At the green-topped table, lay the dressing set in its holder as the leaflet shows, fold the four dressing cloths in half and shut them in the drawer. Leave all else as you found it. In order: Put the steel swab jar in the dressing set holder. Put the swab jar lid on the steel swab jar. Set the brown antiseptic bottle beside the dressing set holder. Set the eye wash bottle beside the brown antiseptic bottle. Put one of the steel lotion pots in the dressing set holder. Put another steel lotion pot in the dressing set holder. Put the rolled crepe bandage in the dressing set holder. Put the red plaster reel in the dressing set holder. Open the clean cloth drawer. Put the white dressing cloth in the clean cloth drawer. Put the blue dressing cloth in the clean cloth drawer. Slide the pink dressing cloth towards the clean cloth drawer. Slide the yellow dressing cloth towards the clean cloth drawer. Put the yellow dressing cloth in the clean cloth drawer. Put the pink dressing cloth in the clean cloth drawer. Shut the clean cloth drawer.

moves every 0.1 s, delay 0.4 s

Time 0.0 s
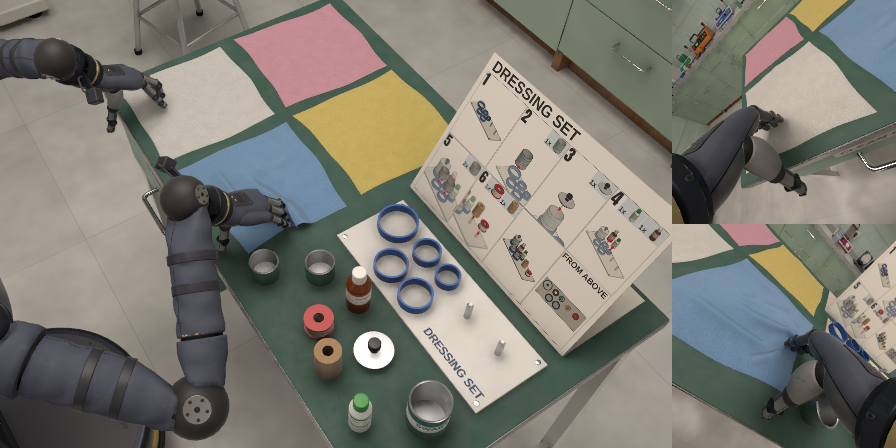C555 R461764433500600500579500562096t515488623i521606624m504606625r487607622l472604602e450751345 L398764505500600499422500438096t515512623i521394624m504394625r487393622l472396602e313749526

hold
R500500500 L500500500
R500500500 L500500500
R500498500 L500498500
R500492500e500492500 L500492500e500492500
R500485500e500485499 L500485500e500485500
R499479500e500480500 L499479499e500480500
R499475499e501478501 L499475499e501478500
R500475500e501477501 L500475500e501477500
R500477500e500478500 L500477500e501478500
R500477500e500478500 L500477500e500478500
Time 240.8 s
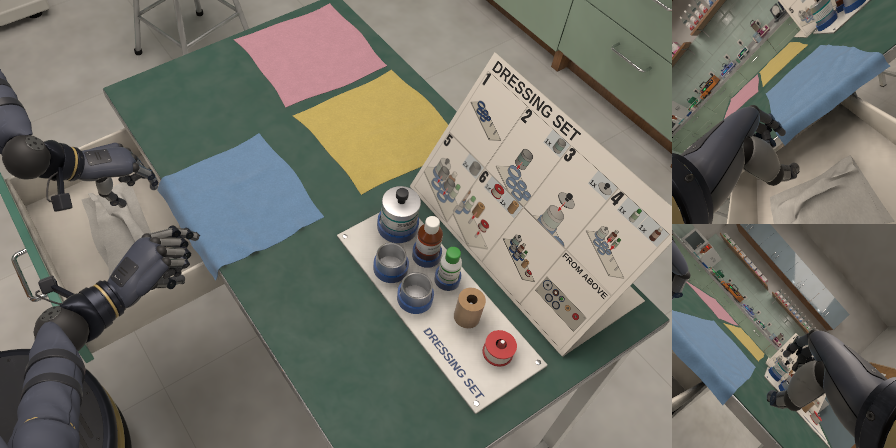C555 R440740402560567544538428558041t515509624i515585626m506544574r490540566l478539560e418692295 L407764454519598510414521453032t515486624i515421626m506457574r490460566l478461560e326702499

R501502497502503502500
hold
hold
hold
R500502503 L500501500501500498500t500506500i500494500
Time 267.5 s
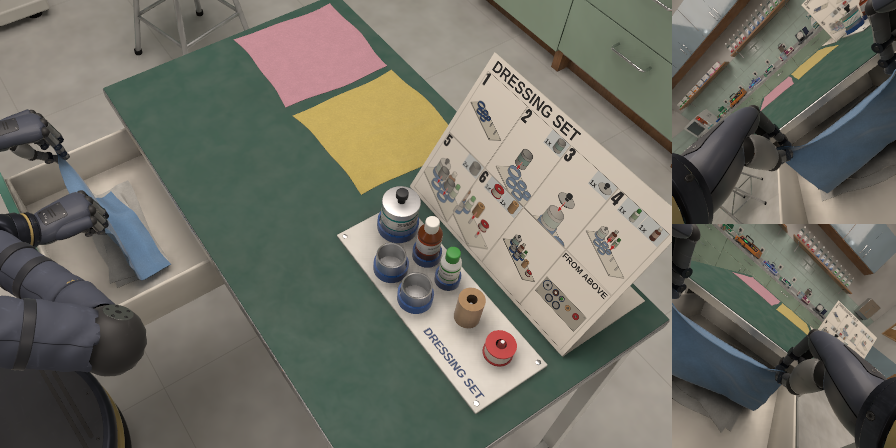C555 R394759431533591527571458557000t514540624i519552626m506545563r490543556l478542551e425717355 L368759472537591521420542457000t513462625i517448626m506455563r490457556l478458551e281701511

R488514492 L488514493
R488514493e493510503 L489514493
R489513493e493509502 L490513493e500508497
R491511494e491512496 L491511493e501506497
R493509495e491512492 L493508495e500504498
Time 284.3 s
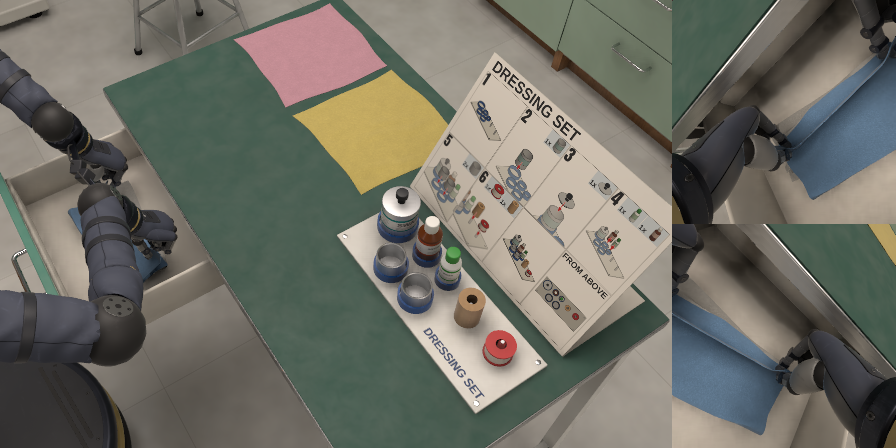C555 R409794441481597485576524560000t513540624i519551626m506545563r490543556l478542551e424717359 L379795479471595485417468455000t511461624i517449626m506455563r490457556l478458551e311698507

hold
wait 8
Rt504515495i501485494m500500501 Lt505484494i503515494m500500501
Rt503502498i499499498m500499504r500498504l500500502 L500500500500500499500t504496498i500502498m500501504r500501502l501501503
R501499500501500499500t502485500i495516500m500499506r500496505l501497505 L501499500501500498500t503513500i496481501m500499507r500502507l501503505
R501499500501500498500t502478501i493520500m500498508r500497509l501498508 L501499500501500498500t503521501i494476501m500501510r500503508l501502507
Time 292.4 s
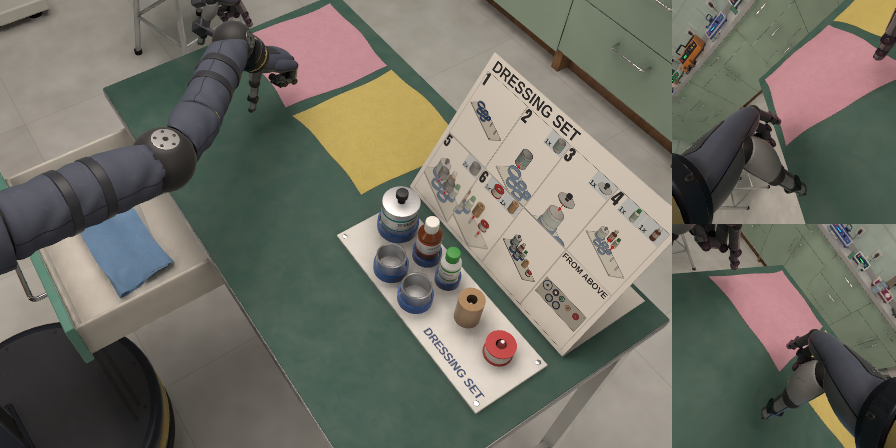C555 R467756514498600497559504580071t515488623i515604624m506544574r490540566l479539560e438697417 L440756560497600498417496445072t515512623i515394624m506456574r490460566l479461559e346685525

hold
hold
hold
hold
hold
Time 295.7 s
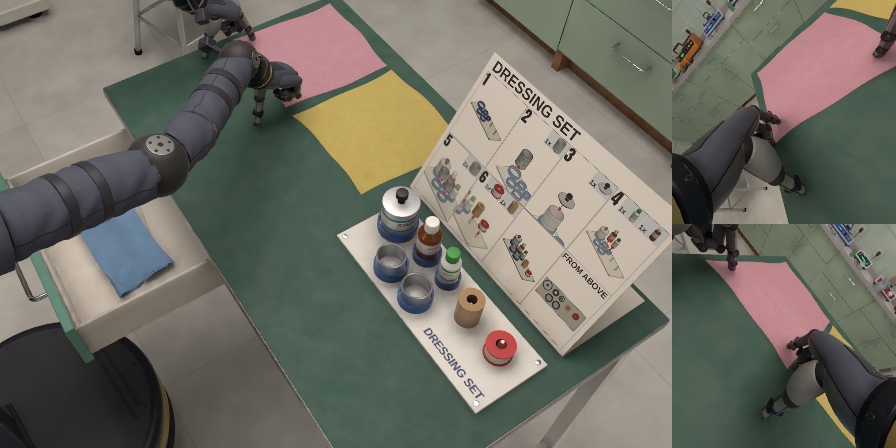C555 R469765514498600498559502580071t515488623i515604624m506544574r490540566l479539560e434701419 L440765560498600498417497445072t515512623i515394623m506456574r490460566l479461559e349691522

R497502498i501503499 L496502498
R495502497 L495502497
R494502497 L495501496
R494501496 L494501496i500506502
R494501496 L494501496i500508503
R494501496i500498501 L494501496i500510503
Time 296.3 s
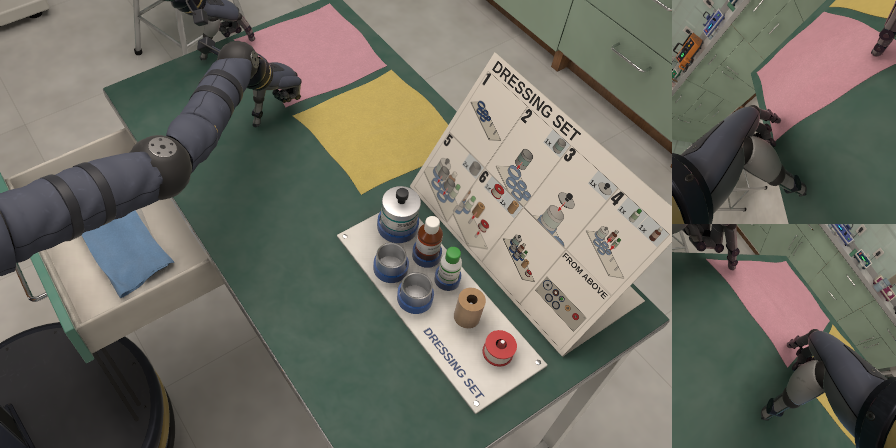C555 R468765513498600498560503580073t515488623i515607623m506544574r490540566l479539560e435702418 L439765559498600498417497445073t515512623i516392622m506456574r490460566l479461559e348691523

R495501496i500497501 L494501497i501512504
R495501497i500496501 L493502497i501512503
R494501497i500495502 L493502496i500512503
R494501496i500495502 L493502496i500512503e496495503
R495501496i501494502 L493502496i500511503
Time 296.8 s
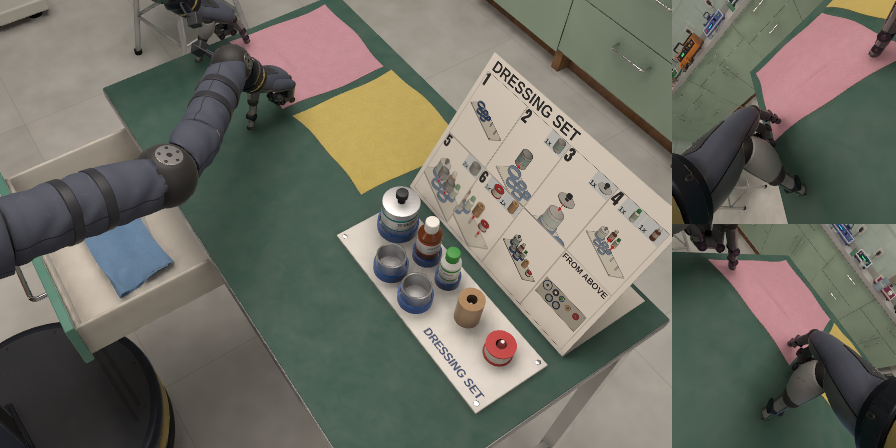C555 R465765511498600498560503580074t515488623i516609622m506544574r490540566l479539560e438702415 L436765557498600498417497445072t515512623i515394623m506456574r490460566l479461559e344689525

R495501497i501493503 L493503496
R494501497i501493503 L493503496i501509502
R494501496 L493503496
R495501496i501493503e503498497 L493503496
R495501496e503497498 L493503496
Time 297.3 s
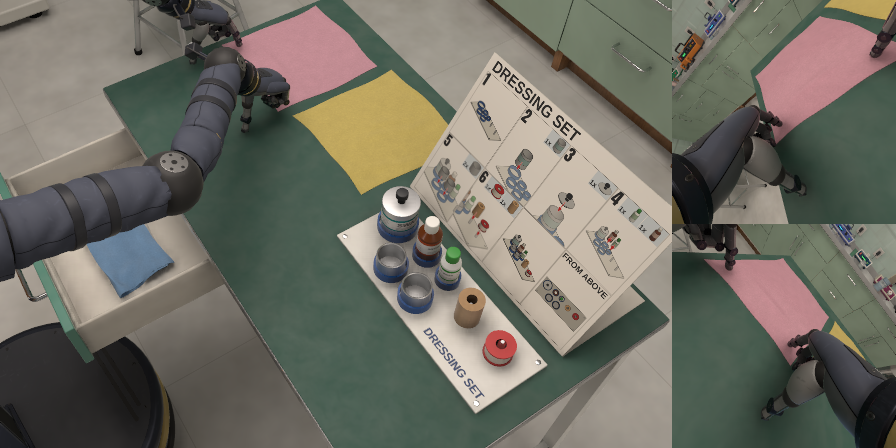C555 R462765509498600498560503580073t515488623i515608623m506544574r490540566l479539560e440703412 L434765555498600499417498445069t515512623i515400625m506456574r490460566l479461559e341687527

R494502497 L493503496
R495502497i500495502 L493503497
R496501498 L495503498
R497501498 L496503498i500507501
hold
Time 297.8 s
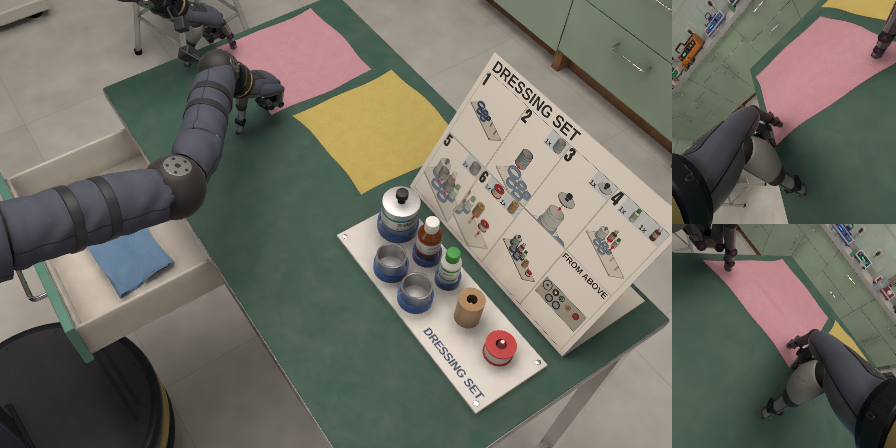C555 R460765508498600498560502580072t515488623i515606624m506544574r490540566l479539560e442703409 L431765553498600499417498445069t515512623i516401626m506456574r490460566l479461559e338686528

hold
hold
Ri501497501
hold
hold
Ri501498501
hold
Ri500499500
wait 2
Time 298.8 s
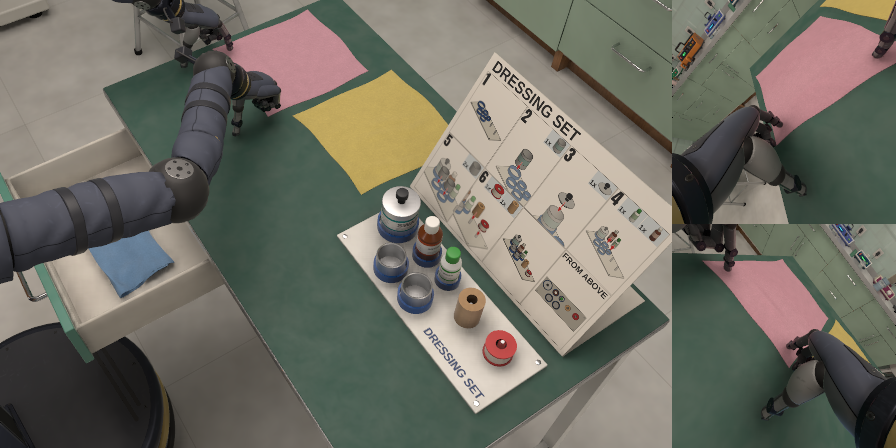C555 R458765507498600498560502580071t515488623i515604624m506544574r490540566l479539560e443703408 L430765553498600498417498445068t515512623i516402625m506456574r490460566l479461559e336686529

R500502500
hold
Ri501500500
hold
hold
Ri500501499
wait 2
Ri500502499
hold
Ri501503498
hold
Ri501504498
Ri500505498
Li499507501
Ri500505497
hold
Ri501505497
hold
Ri501506497 Li501506501
R500502500 L498503500i501506502
R499502500 L497503499
R497501499 L495503498
R495501498 L494504497i501507501
R493501497 L492504496i501507501
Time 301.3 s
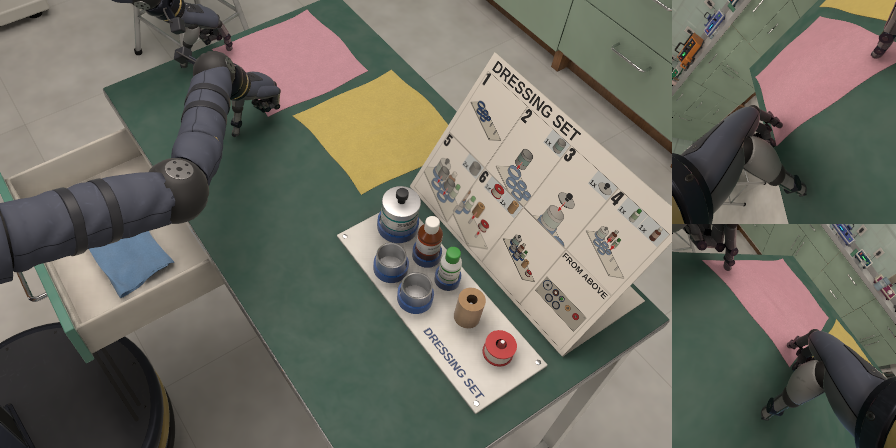C555 R458765507498600498559503580072t515488623i515606623m506544574r490540566l479539560e443703408 L429765552498600498416498445068t515512623i515403625m506456574r490460566l479461559e336686529

R492500495 L490503495i501507501
R492500495 L490503494
R492500495i501501499 L490503494
R492500495i500501499 L491503494i500507502
R492501495i500500499 L491503494i500508502
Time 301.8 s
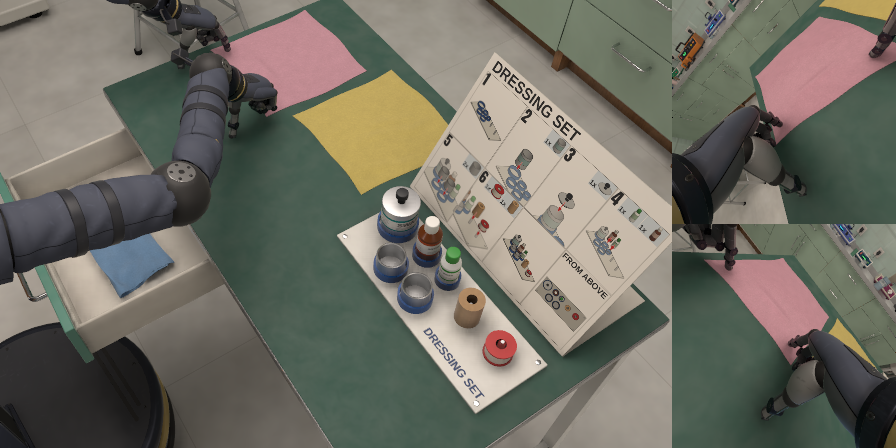C555 R456766505498600498560503580074t515488623i515610622m506544574r490540566l479539560e443703407 L428765551498600499417498445069t515512623i515401625m506456574r490460566l479461559e334685530

R492501495 L490503494
R492501495i500500499 L490503494
R492501495 L490503495
R492500495 L490503495e494497502
R492501495499500501500i501500499e502498497 L490503494e495496502
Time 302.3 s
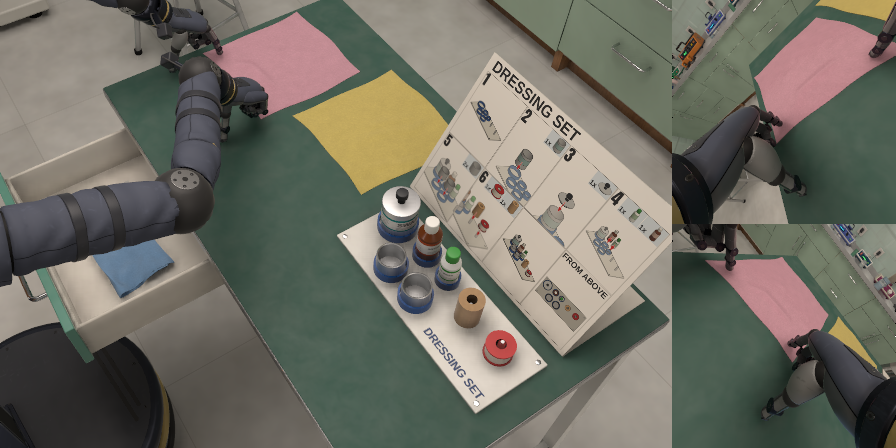C555 R452765503498600498559503580074t515488623i515609622m506544574r490540566l479539560e445704404 L423765548498600499417498445070t515512623i515399625m506456574r490460566l479461559e329685531

R492501495 L490503494
R491501495 L490503494
R491501494 L490503494
R491501494 L490503494i500507501
R492501495 L491503495
